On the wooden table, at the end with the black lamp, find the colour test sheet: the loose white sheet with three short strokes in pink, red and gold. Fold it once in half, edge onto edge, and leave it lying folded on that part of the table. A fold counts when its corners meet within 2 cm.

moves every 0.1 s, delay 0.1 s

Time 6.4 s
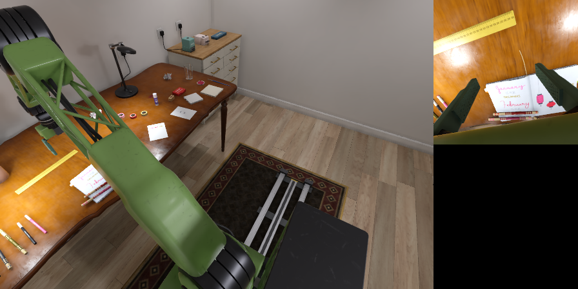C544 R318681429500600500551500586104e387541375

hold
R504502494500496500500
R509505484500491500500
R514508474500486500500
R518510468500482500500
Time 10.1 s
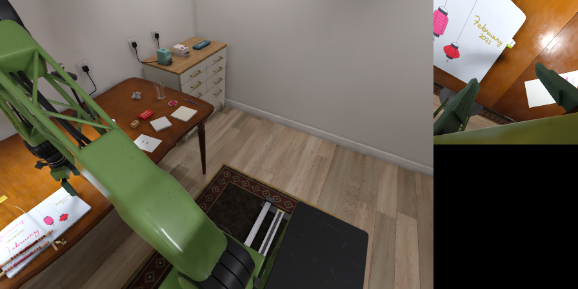C544 R345695384500600500465500594104e387527358

B499447500
B500451500
B499457500
B499463500
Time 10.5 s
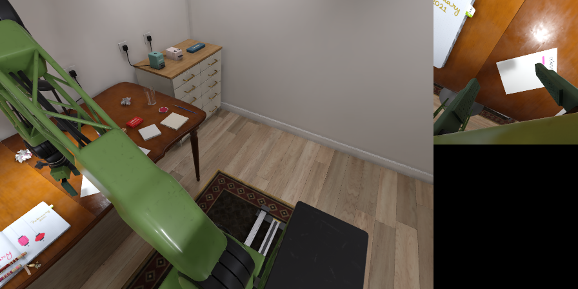C544 R344695384500600500465500594104e387528358

B500470500
B500477500
B500484500
B500491501
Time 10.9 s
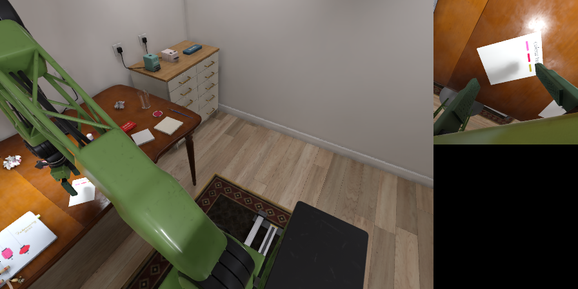C544 R344695385500600500465500594104e387527358

hold
hold
hold
hold
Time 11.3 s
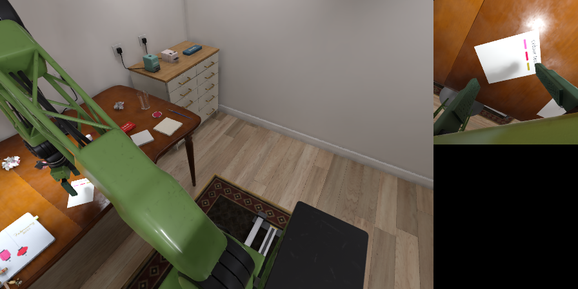C544 R344695384500600500465500594104e387527358

hold
R499517500500500500496
R498533500500500500491
R497534501
R498522501500501500496
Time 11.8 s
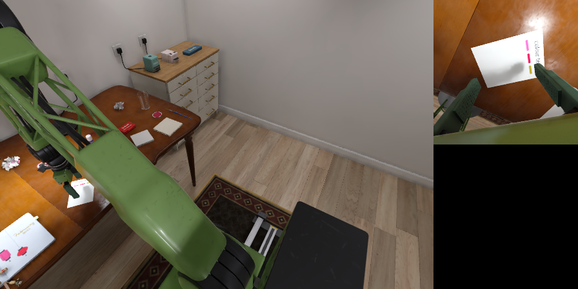C544 R344706384500600500465500594095e382535361

R497515500
R497513500
R499507500
R500504500
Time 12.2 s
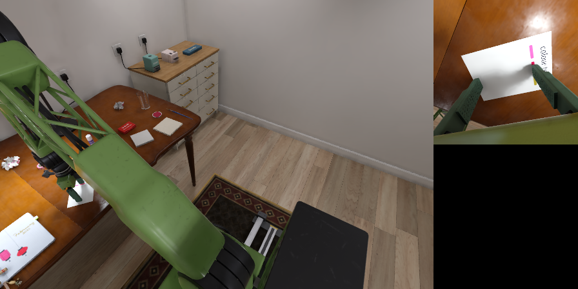C544 R343711385500600500465500594092e379540362

R500504500
R500504500
R500503500
R500503500500500500496
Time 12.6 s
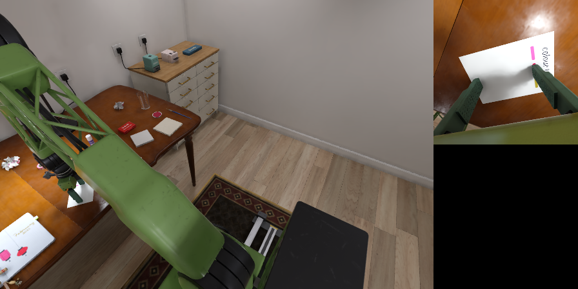C544 R343712385500600500465500594092e378541363

R500504500
R500504500500500500490
R500505500
R500504500500500500490
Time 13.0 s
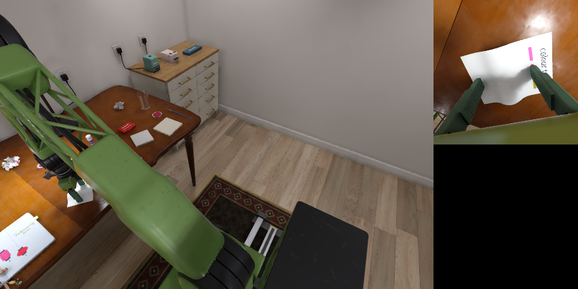C544 R343713385500600500465500594078e378542363

R500504500500500500490
R500504500500500500490
R500504500500500500490
R500504501500500500493
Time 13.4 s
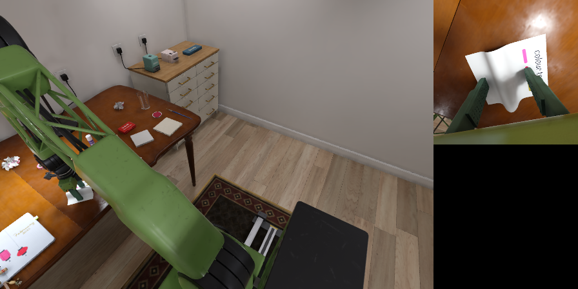C544 R343714385500600500465500594058e378542363

hold
R500503500500500500512
R500502500
R500501500500500500524
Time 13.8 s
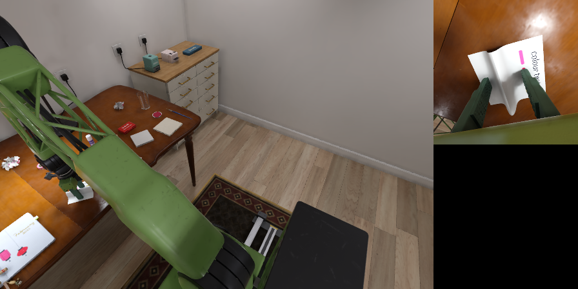C544 R343714385500600500465500594059e378542363

R500502500
R500503500500500500517
R500502500
R500502500500500500515
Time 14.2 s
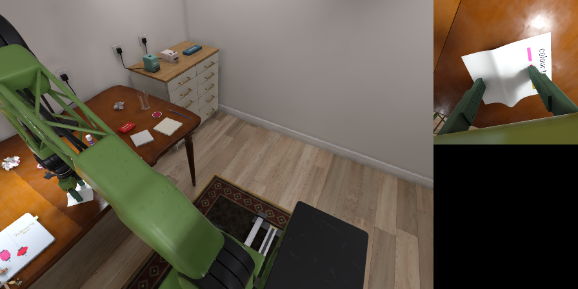C544 R343712385500600500465500594089e378541363

R500502500
R500502499
R500499499
R500495501500500500506
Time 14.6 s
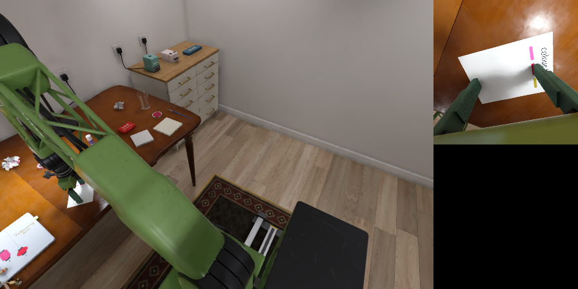C544 R343712385500600500465500594099e379541363

R499490505
R497487509
R497491507
hold
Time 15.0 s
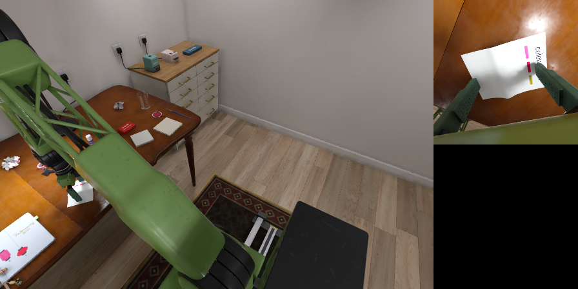C544 R342708387500600500465500594104e381538363

hold
hold
R500505500
R500510500
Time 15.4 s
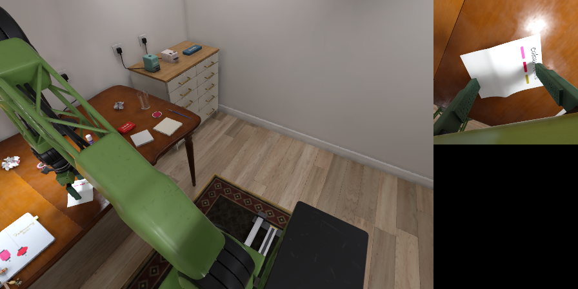C544 R342708387500600500465500594104e380539363

R500510501
R499506501
R499504501
R500504500
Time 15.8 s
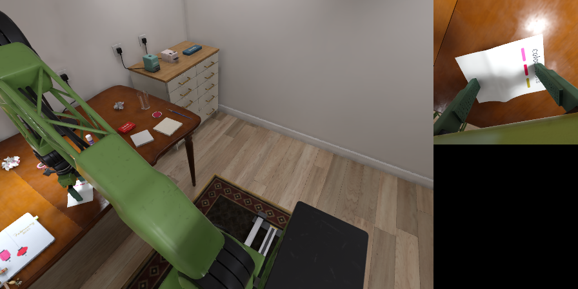C544 R342711388500600500465500594104e379541364

R500503500
R500503500500500500490
R500504500500500500490
R500505500500500500490
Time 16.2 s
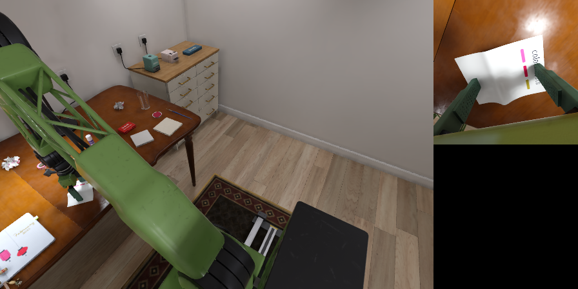C544 R341712388500600500465500594093e379542364

R500504500500500500490
R500505500500500500490
R500505500500500500490
R500505500500500500490
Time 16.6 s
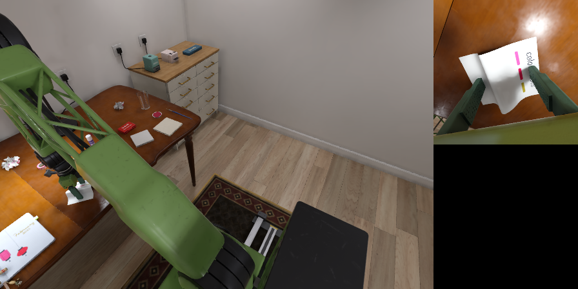C544 R341713388500600500465500594074e378543365

R500505500500500500490
R500505499500500500490
R500503500500500500490
R500501500500500500490
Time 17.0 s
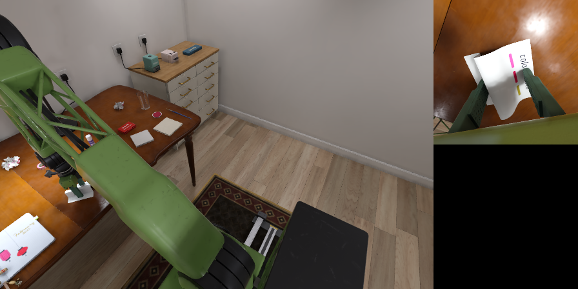C544 R341714388500600500465500594054e378543365

R500499502500500500490
R499497503500500500490
R498496505500500500492
R497496506500500500490
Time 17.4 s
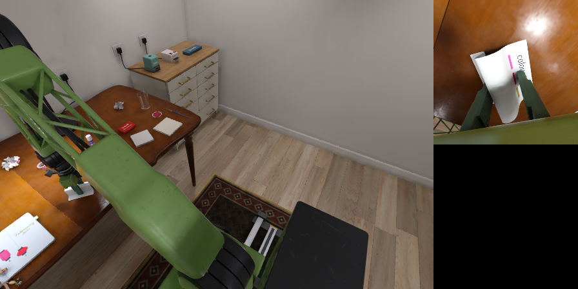C544 R341713389500600500465500594036e379543365

R498497506
R499498505500500500490
R499499503500500500490
R499499502500500500490
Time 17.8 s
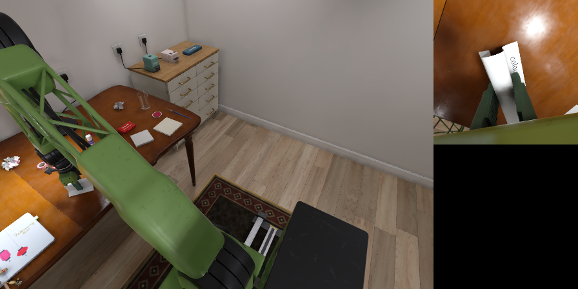C544 R340712391500600500465500594020e379543366

R499499502
hold
R500500501
hold
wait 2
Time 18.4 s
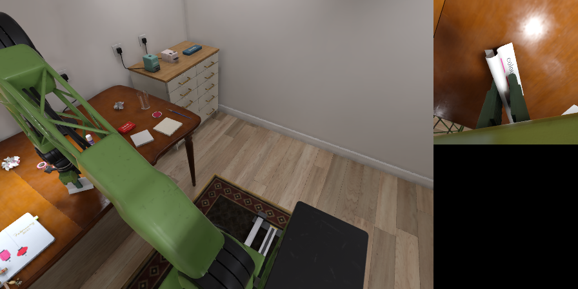C544 R340712392500600500465500594013e379543366

R500497500500500500493
R500494500500500500493
R500491500500500500495
R500491500500500500495
R500494500
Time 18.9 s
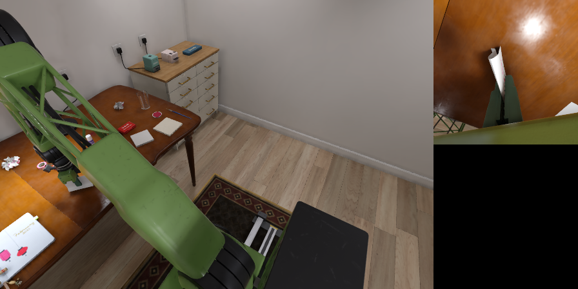C544 R340709392500600500465500594002e381540365

hold
R500500500
hold
R502500500499500499500
